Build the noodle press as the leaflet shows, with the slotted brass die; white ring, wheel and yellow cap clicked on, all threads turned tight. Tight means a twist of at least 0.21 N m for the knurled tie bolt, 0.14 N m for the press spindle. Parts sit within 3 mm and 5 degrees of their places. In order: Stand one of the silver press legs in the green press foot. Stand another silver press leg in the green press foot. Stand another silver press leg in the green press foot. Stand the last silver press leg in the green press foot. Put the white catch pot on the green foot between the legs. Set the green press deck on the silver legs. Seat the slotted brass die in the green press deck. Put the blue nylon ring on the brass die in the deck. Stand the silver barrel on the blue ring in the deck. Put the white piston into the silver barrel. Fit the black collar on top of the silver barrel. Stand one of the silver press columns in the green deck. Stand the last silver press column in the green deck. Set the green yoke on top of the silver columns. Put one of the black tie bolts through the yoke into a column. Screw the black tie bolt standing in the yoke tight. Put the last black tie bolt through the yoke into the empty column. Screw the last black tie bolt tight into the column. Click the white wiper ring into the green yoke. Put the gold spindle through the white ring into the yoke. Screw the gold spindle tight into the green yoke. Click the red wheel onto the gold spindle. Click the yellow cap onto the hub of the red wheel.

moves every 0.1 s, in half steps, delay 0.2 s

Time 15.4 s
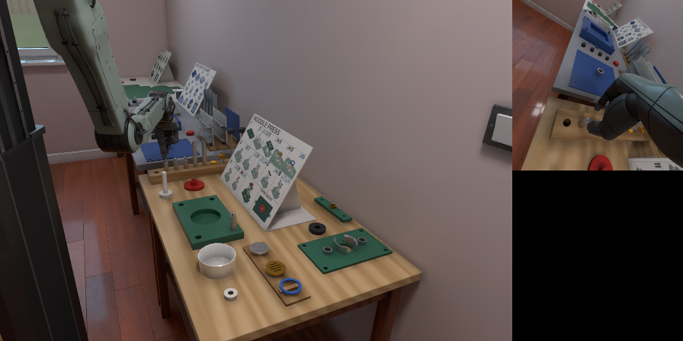C523 R414627586500600500496500600015t520532649i521580650m508553589r487548580e415570471

hold
hold
R500512498502498500500
R500526498
R500534498
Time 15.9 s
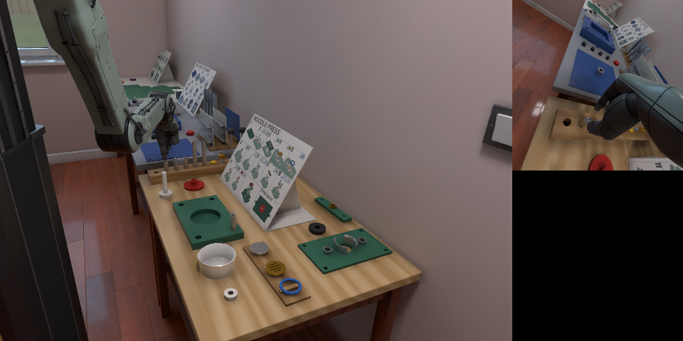C523 R414628587500600500495500600015t520532649i521580650m508553589r487548580e415570470

R500536500
R500534500
R500526500
R500514500
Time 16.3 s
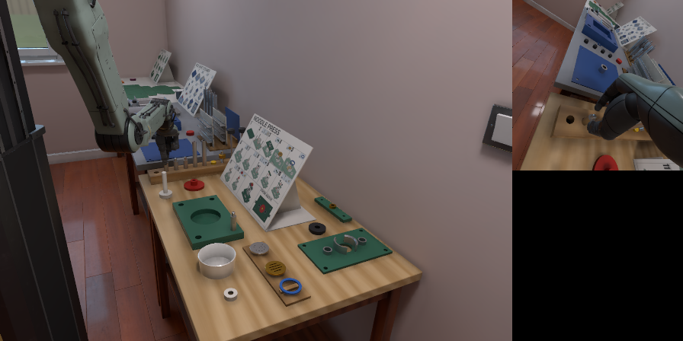C523 R414636586500600500495500600015t520532649i521580650m508553589r487548580e415570471

hold
hold
Rt500502500i500498500
Rt500506500i500495500
Ri500495500
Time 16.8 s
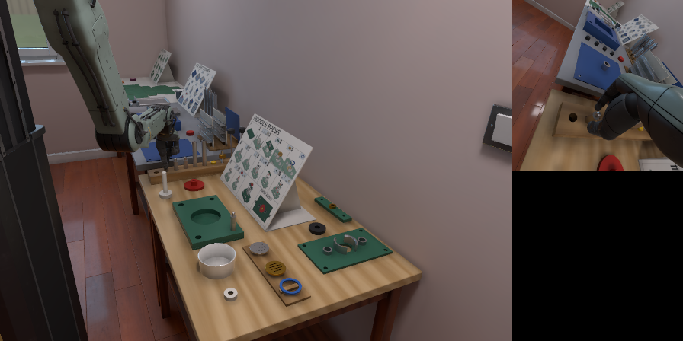C523 R414638586500600500495500600015t520532649i521580650m508553589r487548580e415570471

Rt500505500i501494500
Rt500505500i501494500
Rt500505500i501494500
Rt500502499i500498499
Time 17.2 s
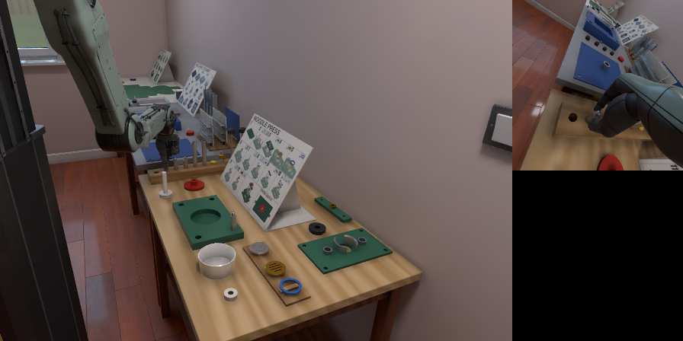C523 R414638586500600500495500600006t520538649i521574650m508553589r487548580e415570471

Rt501506498i501494498m500500499r500500499
Rt501510496i501490496m500500496r500500496
Rt501511496i502489496
R500496500t501511497i502489497m500500496r500500496
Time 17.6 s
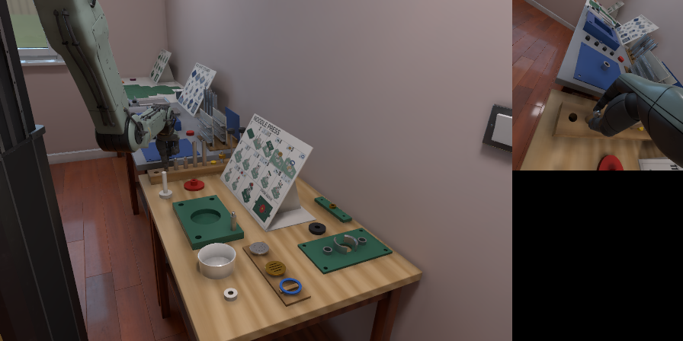C523 R414638586500600500495500600004t520540649i521572650m508553589r487548579e415570471

R500480500m500500496r500500497
R502458498m500500496r500500497
R502434498500498500500m500500496r500500497
R503416492500494500500m500500496r500501497
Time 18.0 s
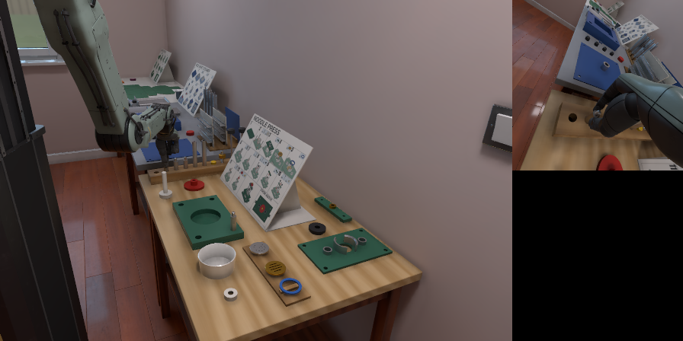C523 R414635586500600501495499600003t520540648i522572650m508553583r487548574e415570470

R511410474500490500500
R520416455498488500500m500500497r500501497
R531438433498486500500
R537462414498486500500m500501498r499501498
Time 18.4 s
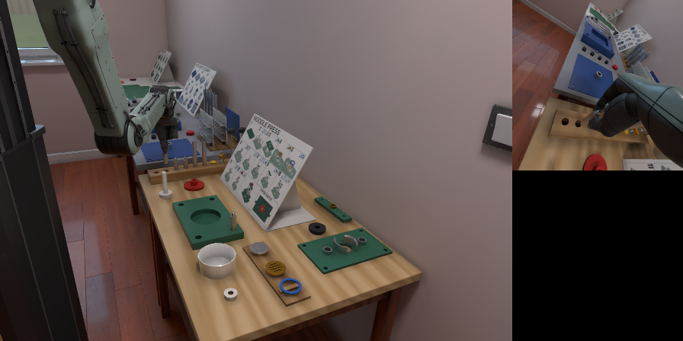C523 R415617582500600502489498599003t520540648i522572650m508553578r487549570e416572466

R540484406498486500500
R542500404496486501500r500502499
R542510404496486501500
R542514406498486500500
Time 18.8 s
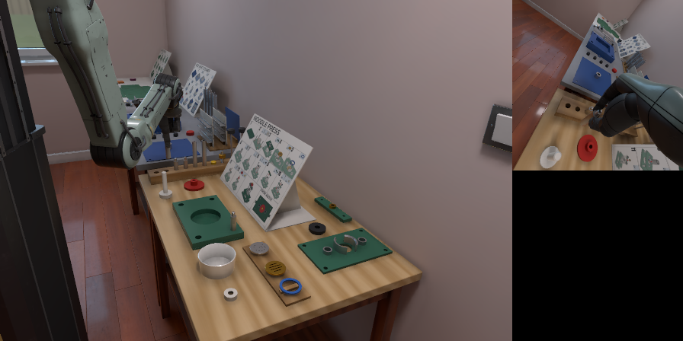C523 R423610564500600502479498598004t520540648i522572650m508554576r486550568e418576451

R542518404498486500500
R542518404498488500500
R542518404496488501500
R542518404496486501500
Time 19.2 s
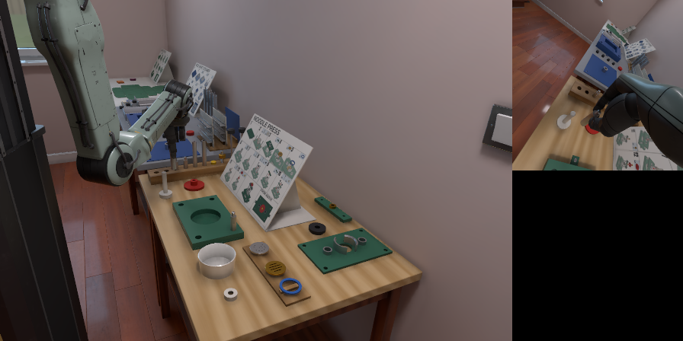C523 R432613543500600502469499595004t520540648i522572650m508554576r487552567e415578435

R542518404498486500500
R542516406498486500500
R542516404498486498500
R542518404498486498500
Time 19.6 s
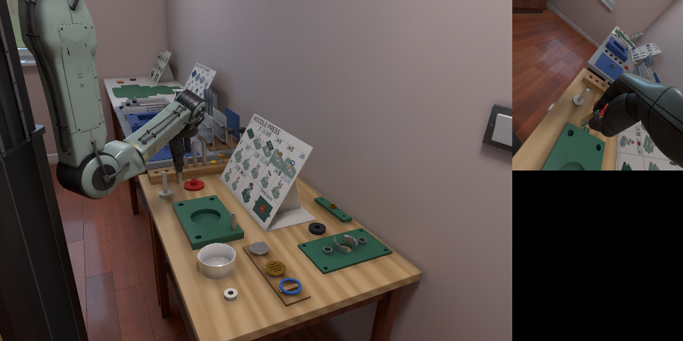C523 R441616522499600501460498592004t520540648i522572650m508554576r487552567e410578425

R542520404496486501500
R542518406496488501500
R542520406496488499500
R540522406496490499500
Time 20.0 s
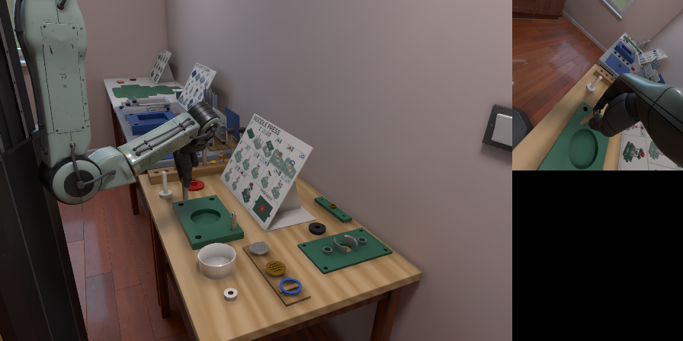C523 R450620500499600502451498587004t520540648i522572650m508554576r487552567e403578422

R537528412
R532532423
R521536447
R512538472
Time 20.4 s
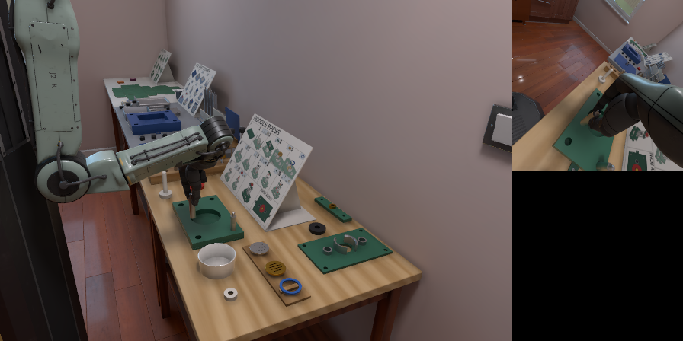C523 R458625481500600501447499585004t520540648i522572650m508554576r487552567e400578424

R505528489498498498500
R502514498
R500506500498500500500
hold
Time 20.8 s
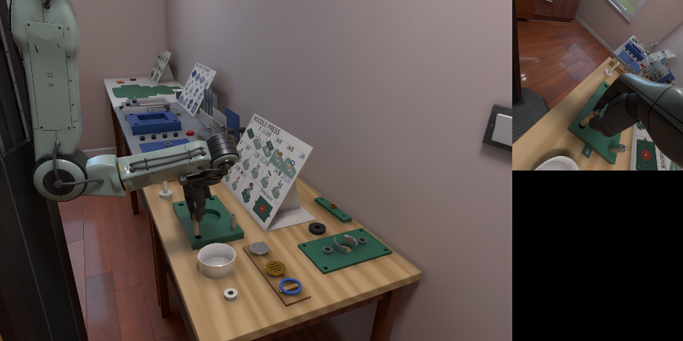C523 R460631475500600501446499584004t520540648i522572650m508554576r487552567e400578425

hold
R502488500502500502500
R502478498503500504500
R504482497503500504500t502511497i501489496
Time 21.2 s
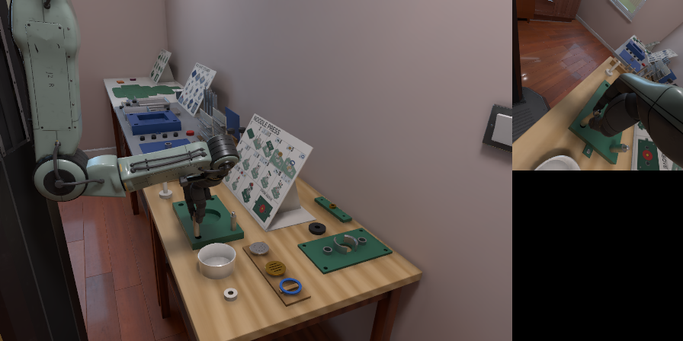C523 R460632475499600500446500584004t520540648i522572650m508554576r487552567e400578425

R502492500503500504500
R502508500503500504500
R502522500502500502500
R500520500
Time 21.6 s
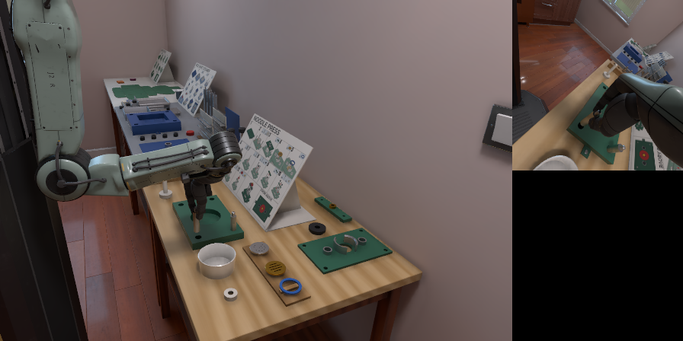C523 R461629475497600502446496584004t520540648i521572650m508554576r487552567e402578426

R500510500
R500504500
hold
hold
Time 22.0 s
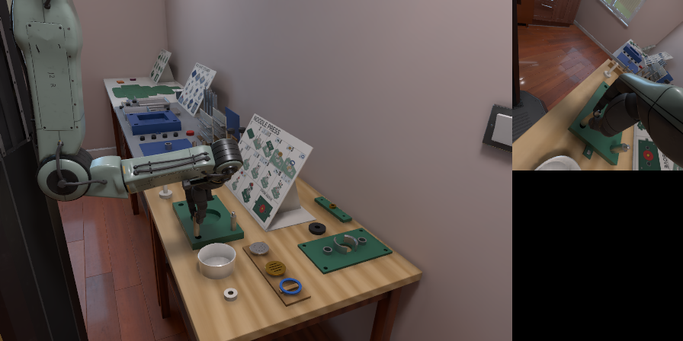C523 R461632475496600503446495584004t520540648i521572650m508554576r487552567e402578426

hold
R500502502
R502506502498500498500
R504508501497500496500
R502508502
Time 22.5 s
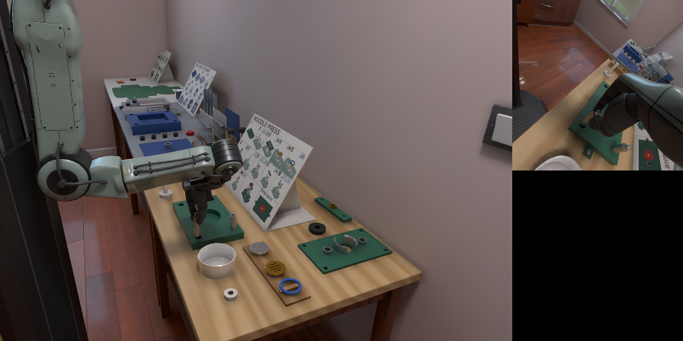C523 R461633475497600503446496584004t520540648i521572650m508554576r487552567e402578426

R500510500
R500510500
R500510500
R500512500
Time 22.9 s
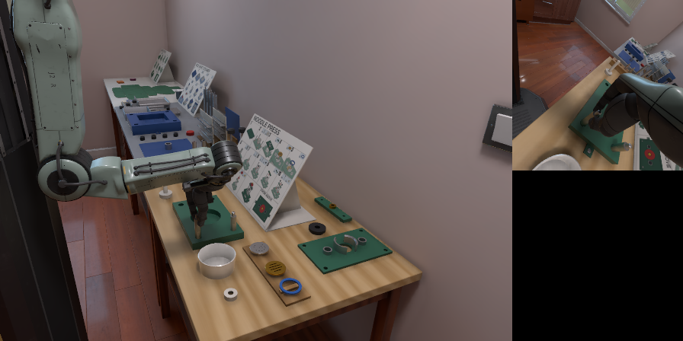C523 R461635475498600502446497584004t520540648i521572650m508554576r487552567e402578426

R500512500
R500510500
R500508500
R500506500
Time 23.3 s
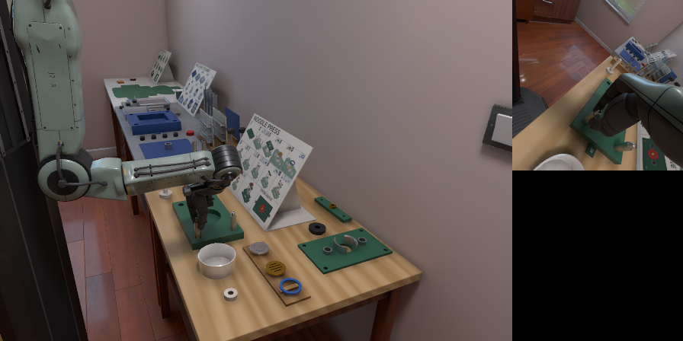C523 R462638475498600502446497584004t520540648i521572650m508554576r487552567e402578426

hold
hold
Rt501506498i501494498
R500502500500498500500t500501500i500499500
R500500500t500499500i500501500
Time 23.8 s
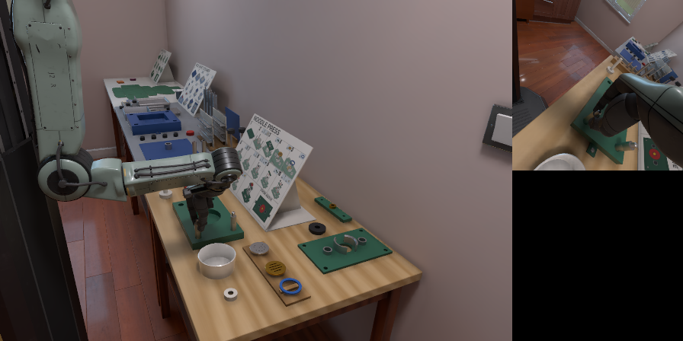C523 R462639475498600502446497584004t520540648i521572650m508554576r487552567e402578426

R500494500500502500500
R500480502t500499500i500501500
R499464504500502500500i500501500
R491448521500506500500t500496500i499504500
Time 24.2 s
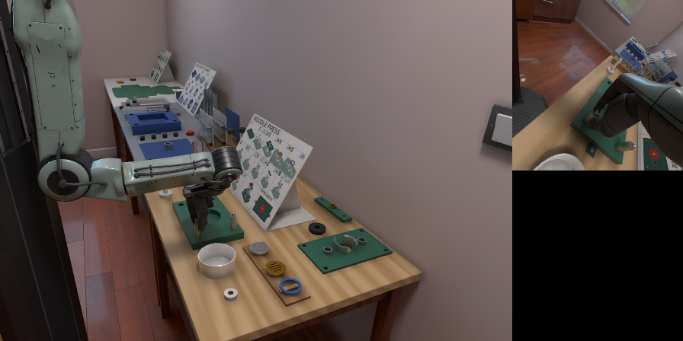C523 R462637475498600502446497584006t520538649i521573650m508554576r487552567e401578426

R484442543500510500500t500494500i499506500m500498504r500498505
R477452568498510500500i499506500m500499504r500499506
R469470587500512500500t500497500m500499509r500499506
R467486597502512500500r500499506
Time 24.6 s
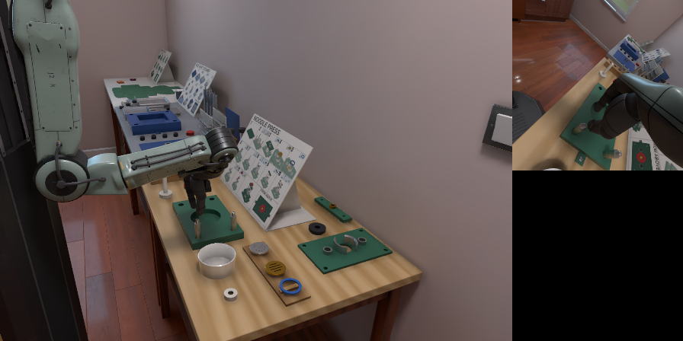C523 R458625485499600501451498587014t520533649i520579650m509552579r487550571e401578424

R467496599502512500500m499500504r500499505
R465502600502512502500m499500503r500499504
R465506598502512502500r500499503
R467506597502514500500m500500503
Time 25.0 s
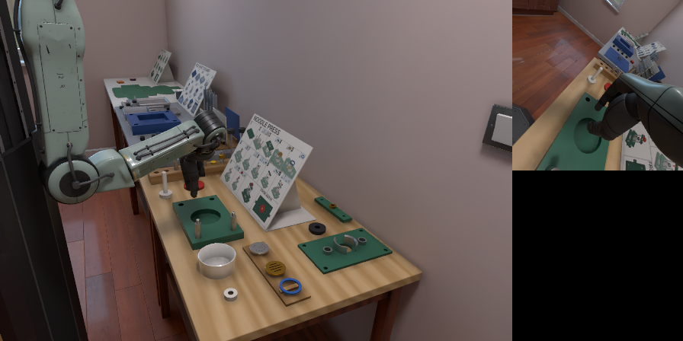C523 R451624506499600500459500591015t520532649i520581650m508552586r487549578e406578423

R467504601504514499500
R465502600504512499500m500501502
R465502600504512499500
R465500600502512500500
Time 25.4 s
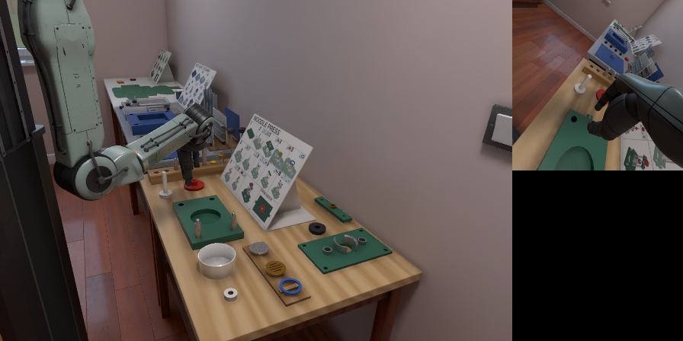C523 R445625525499600500468500595015t520532649i520581650m508552589r487548580e411578427

R467498599502512500500
R467496601502514500500
R465496600502514500500
R465494600502512500500
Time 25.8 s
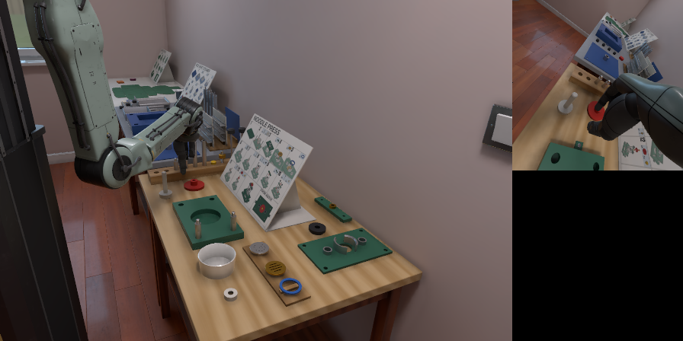C523 R436624550500600499478501598016t520532649i520581650m508553589r487548580e418578442

R467494599502512500500
R467494599502512500500
R467496599502512500500
R470500593502512500500
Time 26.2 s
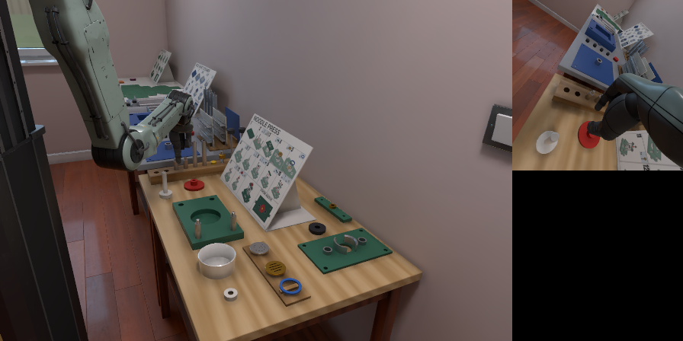C523 R429623572499600499487501599016t520532649i520581650m508553589r487548580e419574460

R474504580502510500500
R483514553502506498500
R492522527502504498500
R499520510
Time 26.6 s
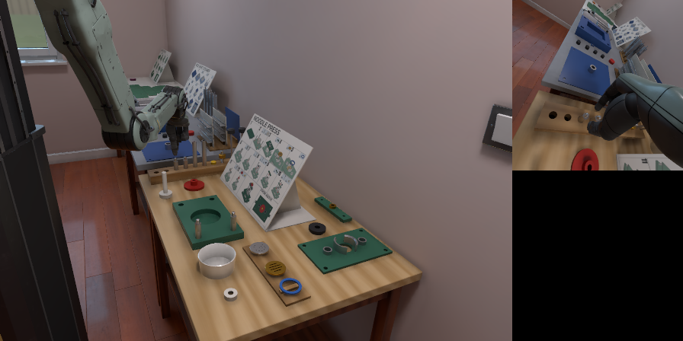C523 R423624589500600499494501600016t520532649i520581650m508553589r487548580e419568474

R500512502
R502506500
R500504498
hold
